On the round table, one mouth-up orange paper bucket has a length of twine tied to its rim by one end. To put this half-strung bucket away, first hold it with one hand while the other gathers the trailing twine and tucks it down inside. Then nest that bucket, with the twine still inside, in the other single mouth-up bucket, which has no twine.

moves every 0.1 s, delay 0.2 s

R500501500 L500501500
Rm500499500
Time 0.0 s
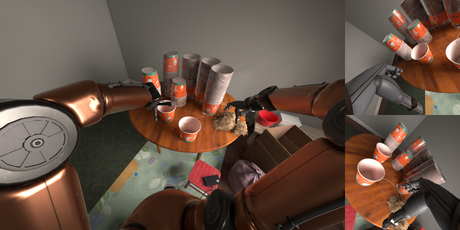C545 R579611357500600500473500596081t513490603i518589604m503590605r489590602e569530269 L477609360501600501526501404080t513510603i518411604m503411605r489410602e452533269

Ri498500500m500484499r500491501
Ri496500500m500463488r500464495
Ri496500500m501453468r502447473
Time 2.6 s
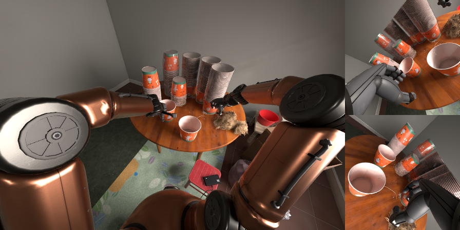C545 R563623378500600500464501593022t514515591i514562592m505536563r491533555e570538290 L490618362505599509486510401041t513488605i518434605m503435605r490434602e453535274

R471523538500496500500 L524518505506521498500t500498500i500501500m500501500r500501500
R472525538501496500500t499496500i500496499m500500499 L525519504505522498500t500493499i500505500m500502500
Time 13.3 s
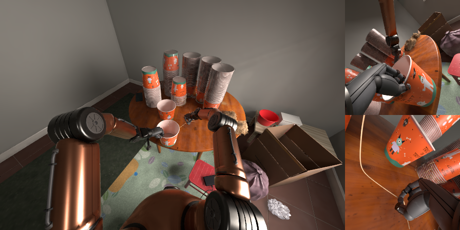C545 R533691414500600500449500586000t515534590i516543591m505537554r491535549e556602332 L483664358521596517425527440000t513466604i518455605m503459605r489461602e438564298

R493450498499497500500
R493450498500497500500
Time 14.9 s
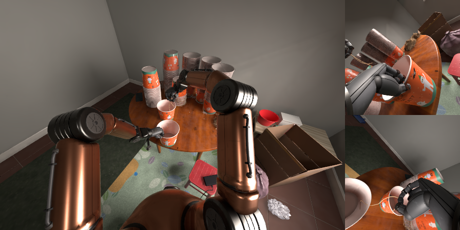C545 R497619396503600499419503558000t515534590i516543591m505537554r491536548e544553316 L483664358521596517425527440000t513466604i518455605m503459605r489461602e438564298

R494503463497483496500
R494503464497484496500
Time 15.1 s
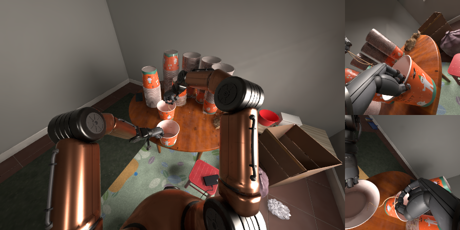C545 R495619388506600498412507547000t515534590i516543591m505537554r491536548e546550314 L483664358521596517425527440000t513466604i518455605m503459605r489461602e438564298

R495504469498486497500
R496503477499489498500
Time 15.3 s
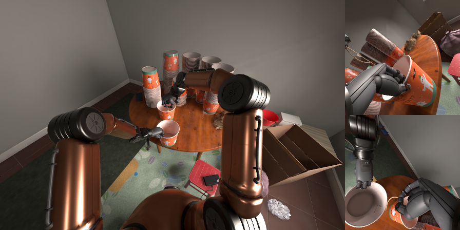C545 R494620379510599497407510535000t515534590i516543591m505537554r491536548e547548311 L483664358521596517425527440000t513466604i518455605m503459605r489461602e438564298

R498502485499493498500
R499501493499497499500
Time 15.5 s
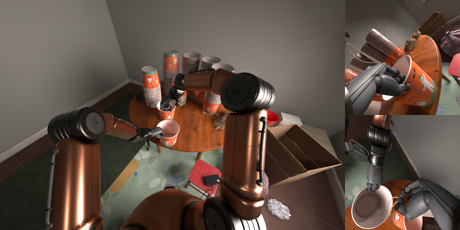C545 R493620373512599497404513526000t515534590i516543591m505537554r491536548e548546309 L483664358521596517425527440000t513466604i518455605m503459605r489461602e438564298

hold
hold
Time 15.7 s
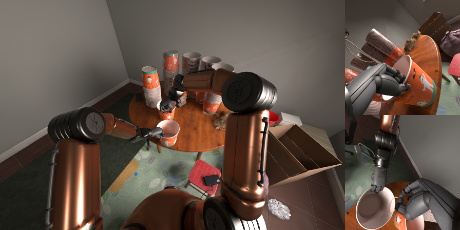C545 R493620371514599497403514522000t515534590i516543591m505537554r491536548e548545308 L483664358521596517425527440000t513466604i518455605m503459605r489461602e438564298

hold
hold
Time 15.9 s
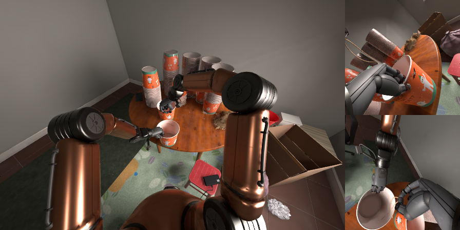C545 R493620370514599497403514521000t515534590i516543591m505537554r491536548e548545308 L483664358521596517425527440000t513466604i518455605m503459605r489461602e438564298

hold
hold
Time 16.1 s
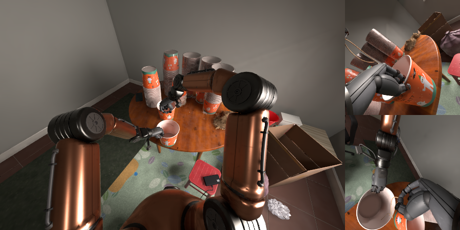C545 R493620370514599497403514522000t515534590i516543591m505537554r491536548e548545308 L483664358521596517425527440000t513466604i518455605m503459605r489461602e438564298

hold
hold
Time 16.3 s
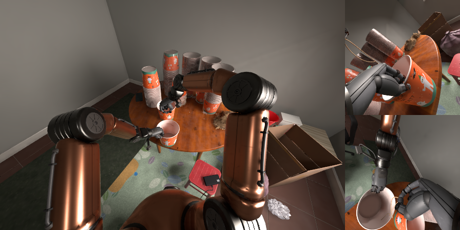C545 R493620370514599497403514522000t515534590i516543591m505537554r491536548e548545308 L483664358521596517425527440000t513466604i518455605m503459605r489461602e438564298

hold
hold
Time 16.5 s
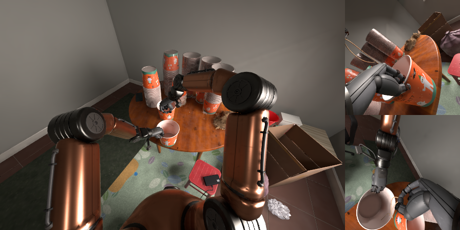C545 R493620371514599497403514522000t515534590i516543591m505537554r491536548e548545308 L483664358521596517425527440000t513466604i518455605m503459605r489461602e438564298

Lt498492497r501503498
hold
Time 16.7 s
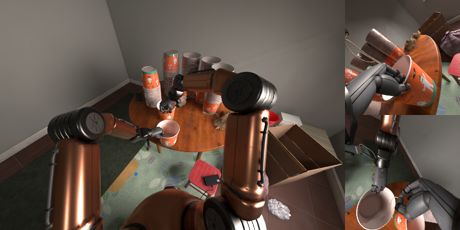C545 R493620371514599497403514522000t515534590i516543591m505537554r491536548e548545308 L483664358521596517425527440000t513466604i518455605m503459605r489461602e438564298

hold
Lr500501499
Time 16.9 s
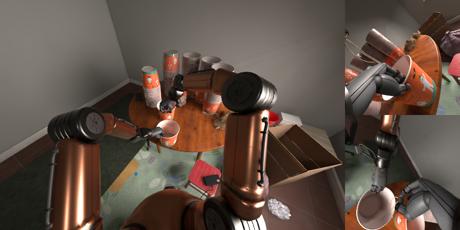C545 R493620371514599497403514522000t515534590i516543591m505537554r491536548e548545308 L483664358521596517425527440000t513466604i517455605m503459605r490461602e438564298

hold
hold
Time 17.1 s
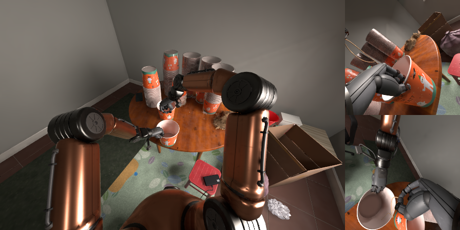C545 R493620371514599497403514522000t515534590i516543591m505537554r491536548e548545308 L483664358521596517425527440000t513466604i517455605m503459605r490461602e438564298

hold
hold
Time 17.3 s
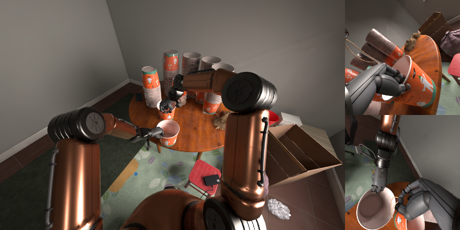C545 R493620371514599497403514522000t515534590i516543591m505537554r491536548e548545308 L483664358521596517425527440000t513466604i517455605m503459605r490461602e438564298

hold
hold
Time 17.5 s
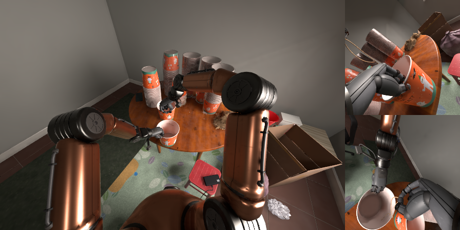C545 R493620371514599497403514522000t515534590i516543591m505537554r491536548e548545308 L483664358521596517425527440000t513466604i517455605m503459605r490460602e438564298

R500508500
R500516501500500499500
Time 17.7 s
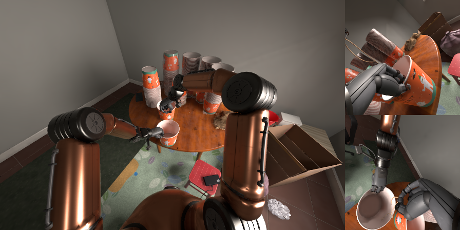C545 R493620371514599497403514522000t515534590i516543591m505537554r491536548e548545308 L483664358521596517425527440000t513466604i517455605m503459605r489460602e438564298

R501526502499500497500
R500533503499500496500
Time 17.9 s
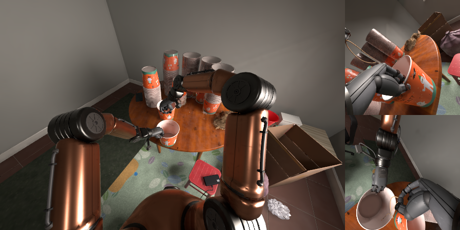C545 R493621371514599497403514522000t515534590i516543591m505537554r491536548e548545309 L483664358521596517425527440000t513466604i517455605m503459605r489460602e438564298

R500539503500500496500
R500541503500500496500
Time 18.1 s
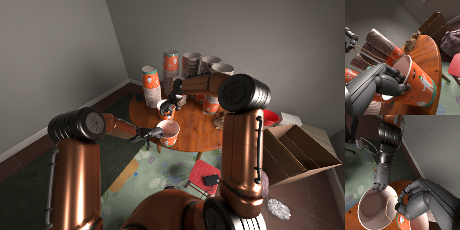C545 R493627371516599496404516522000t515534590i516543591m505537554r491536548e547547311 L483664358521596517425527440000t513466604i517455605m503459605r489460602e438564298

R501540503499500496500
R501539504499500496500
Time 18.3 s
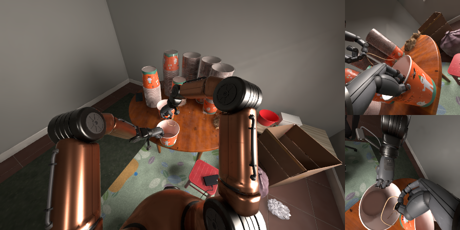C545 R493635372519598496404519522000t515534590i516543591m505537554r491536548e545551314 L483664358521596517425527440000t513466604i517455605m503459605r489460602e438564298

R501537505499500496500
R501534506500500496500
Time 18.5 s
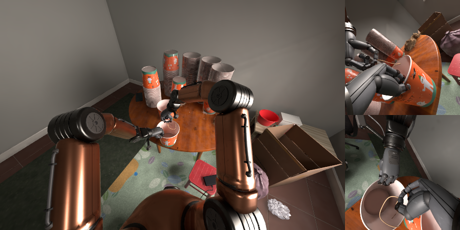C545 R493646373522597495405523521000t515534590i516543591m505537554r491536548e543555317 L483664358521596517425527440000t513466604i517455605m503459605r489460602e438564298

R501532507500500496500
R501531507499500496500
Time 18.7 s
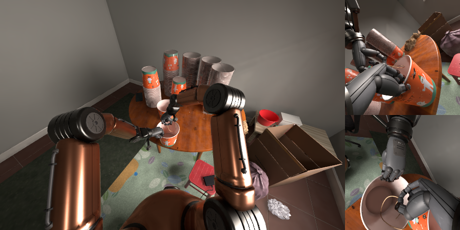C545 R494654374525597494406526521000t515534590i516543591m505537554r491536548e541559321 L483664358521596517425527440000t513466604i517455605m503459605r489460602e438564298

R501531507499500497500
R501529507500500497500
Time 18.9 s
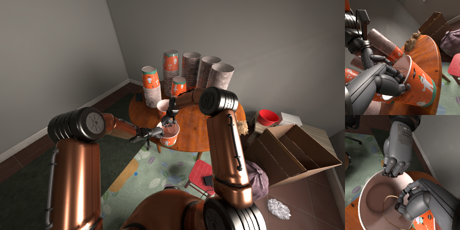C545 R494660376528596494407529521000t515534590i516543591m505537554r491536548e538564323 L483664358521596517425527440000t513466604i517455605m503459605r489460602e438564298

R501524505500500497500
R500518503500500498500
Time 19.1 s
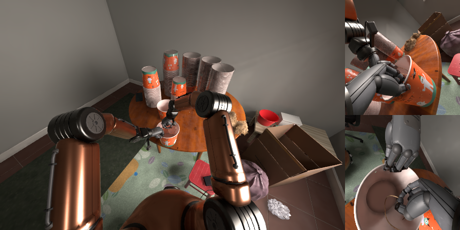C545 R494667377531595493407531521000t515534590i516543591m505537554r491536548e536569326 L483664358521596517425527440000t513466604i517455605m503459605r489460602e438564298

R501510502500500499500
hold
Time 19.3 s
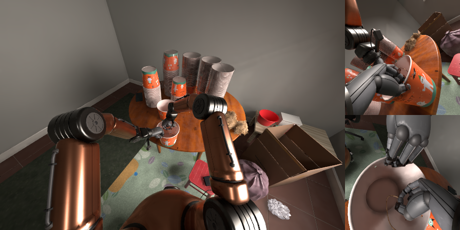C545 R494672378533594493408533520000t515534590i516543591m505537554r491536548e534573327 L483664358521596517425527440000t513466604i517455605m503459605r489460602e438564298

hold
hold
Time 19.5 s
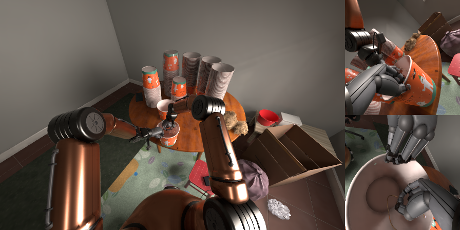C545 R495673379533594493408534520000t515534590i516543591m505537554r491536548e534575328 L483664358521596517425527440000t513466604i517455605m503459605r489460602e438564298

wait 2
Lt500492497r500501500
hold
Rt500501499i500500499m500500501r500500501
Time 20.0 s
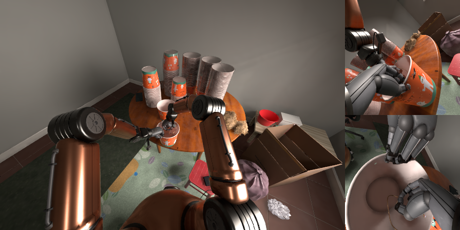C545 R495673379533594493408534521000t515534590i516543591m505537554r491536548e534575328 L483664358521596517425527440000t513466604i517455605m503459605r489460602e438564298

Rt500495500i499506500m500499505r500499504
Rt500490501i498512500m500500505r500498506
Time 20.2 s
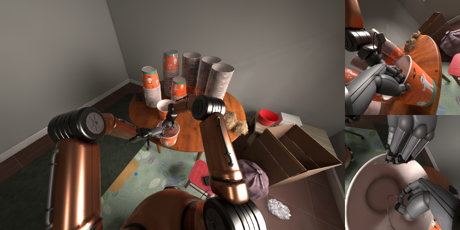C545 R495673379533594493408534521000t515534590i516543591m505537554r491536548e534575328 L483664358521596517425527440000t513466604i517455605m503459605r489460602e438564298

Rt500490501i498511501m500500505r500499506
Rt500493500m500500502
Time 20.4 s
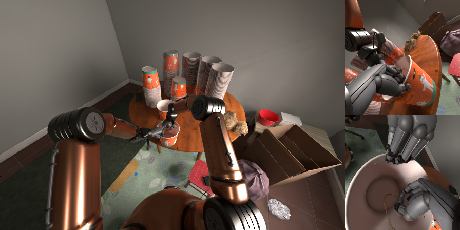C545 R495673379533594493408534521000t515532590i516546591m505537557r491535551e534575328 L483664358521596517425527440000t513466604i517455605m503459605r489460602e438564298

Rm500500502
Rm500500502
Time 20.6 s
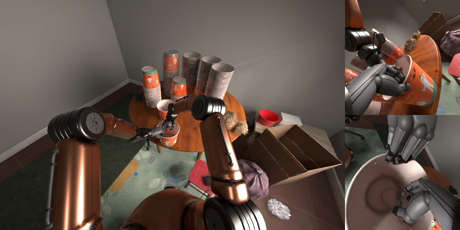C545 R495673379533594493408534521008t515525591i515554591m505537560r491534555e534575328 L483664358521596517425527440000t513466604i517455605m503459605r489460602e438564298

Rm500500502
R500495500
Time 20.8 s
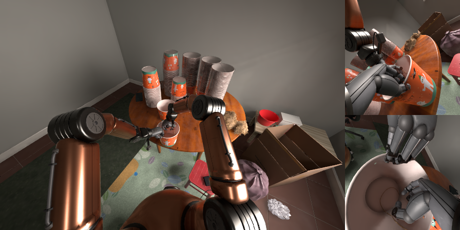C545 R495673379533594493408534521011t515523590i514555592m505537561r491534556e534575328 L483664358521596517425527440000t513466604i517455605m503459605r489460602e438564298

R500487500500500501500e500488495
R500476499500500502500
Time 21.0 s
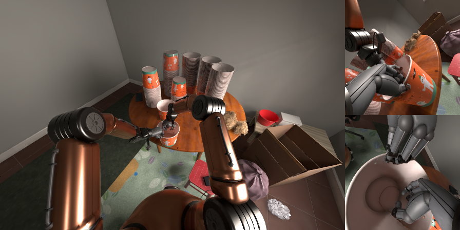C545 R495673379533594493408534520011t515523590i514556592m505537562r491534556e534575328 L483664358521596517425527440000t513466604i517455605m503459605r489460602e438564298

R500467499501500503500
R500461500501500504500
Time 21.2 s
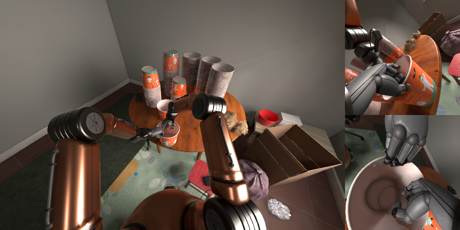C545 R495669379532594493408533521011t515523590i514556592m505537562r491534556e534573327 L483664358521596517425527440000t513466604i517455605m503459605r489460602e438564298

R501459500501500504500
R506459496501501504500
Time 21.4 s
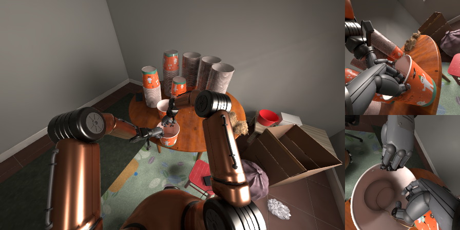C545 R494661379530595494407530521011t515523590i514556592m505537562r491534556e535568325 L483664358521596517425527440000t513466604i517455605m503459605r489460602e438564298

R512459492501502505500
R523466486501504505500
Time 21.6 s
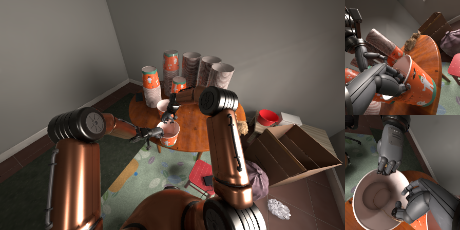C545 R495651379527596495406527521011t515523590i514556592m505537562r491534556e538563323 L483664358521596517425527440000t513466604i517455605m503459605r489460602e438564298

R533475479501506505500
R539482474501507505500
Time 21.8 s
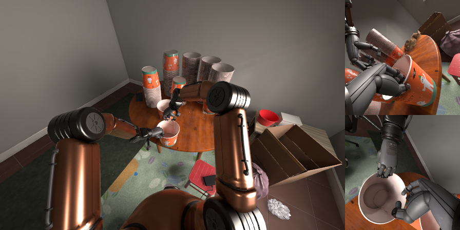C545 R498642376523597495406523523011t515523590i514556592m505537562r491534556e542557319 L483664358521596517425527440000t513466604i517455605m503459605r489460602e438564298

R541484473501508504500 Lr501502499
R542485473501508504500
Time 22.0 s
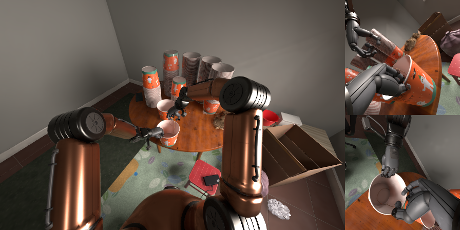C545 R506638371519598495406520528011t515523590i514556592m505537562r491534556e549550313 L483664358521596517425527440000t513466604i517455605m503459605r489460602e438564298

R542486473501508504500
R538487475501507504500
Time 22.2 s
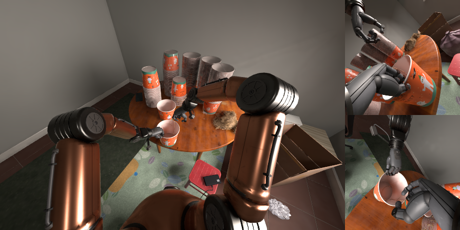C545 R515634365516599495408516534011t515523590i514556592m505537562r491534556e557545306 L483664358521596517425527440000t513466604i517455605m503459605r489460602e438564298

R534488477501506504500
R526491482501505503500
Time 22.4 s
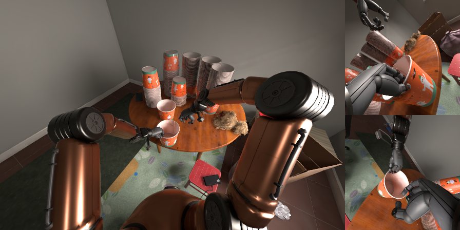C545 R524631360512599495409513540011t515523590i514556592m505537562r491534556e563540298 L483664358521596517425527440000t513466604i517455605m503459605r490460602e438564298

R518494488501503502500
R510497494500502501500
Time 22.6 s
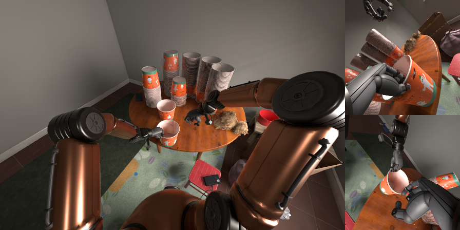C545 R531628355509600496411510544011t515523590i514556592m505537562r491534556e567537290 L483664358521596517425527440000t513466604i517455605m503459605r490460602e438564298

hold
hold
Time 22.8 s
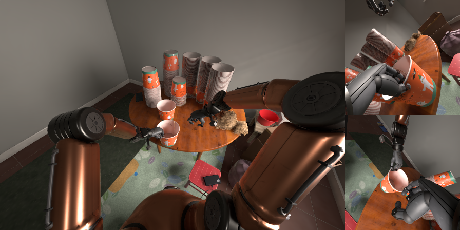C545 R534627353508600497411508546011t515523590i514556592m505537562r491534556e568535286 L483664358521596517425527440000t513466604i517455605m503459605r490460602e438564298

hold
L500493500
L501484501500499500500
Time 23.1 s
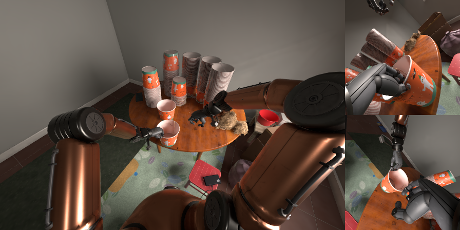C545 R534627353507600496412508546011t515523590i514556592m505537562r491534556e569535285 L483664358521596517425527440000t513466604i517455605m503459605r490460602e438564298

L502473503501497500500
L503464505502494499500
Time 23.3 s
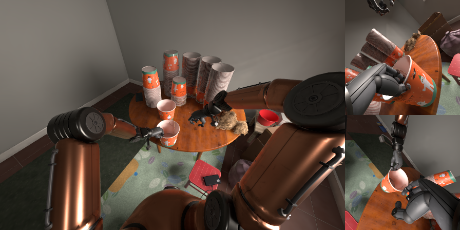C545 R534627353507600496412509546011t515523590i514556592m505537562r491534556e568535285 L483664358521596517425527440000t513466604i517455605m503459605r490460602e438563297

L505456507502492499500
L505452509502490499500
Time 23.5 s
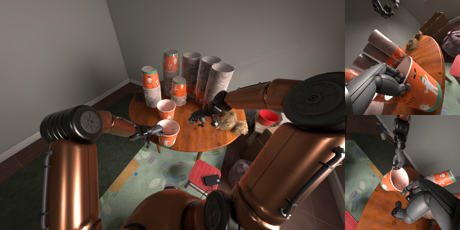C545 R534627353508600496412509546011t515523590i514556592m505537562r491534556e568535285 L483657359521596518426528439000t513466604i517455605m503459605r490460602e438559295

L506450510502489499500
L505450511502489499500e507474476
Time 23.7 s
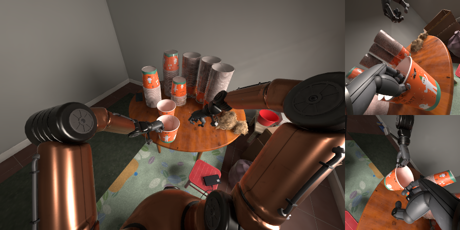C545 R534627353508600496412509546011t515523590i514556592m505537562r491534556e569535285 L484648361521596521430529435000t513466604i517455605m503459605r490460602e439553291

L505452515502489499500e508478479
L506456521502488499500
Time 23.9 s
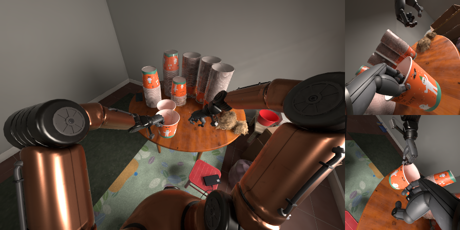C545 R534627353508600496412509546011t515523590i514556592m505537562r491534556e568535285 L485636363519595524436531430000t513466604i517455605m503459605r490460602e440547286

L506469533502487500500
L505485544501487500500
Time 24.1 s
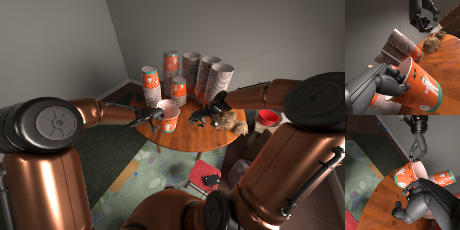C545 R534627353508600496412509546011t515523590i514556592m505537562r491534556e568535285 L486626367518595527442532425000t513466604i517455605m503459605r490460602e441542281

L505497551501488500500
L504503553501488500500
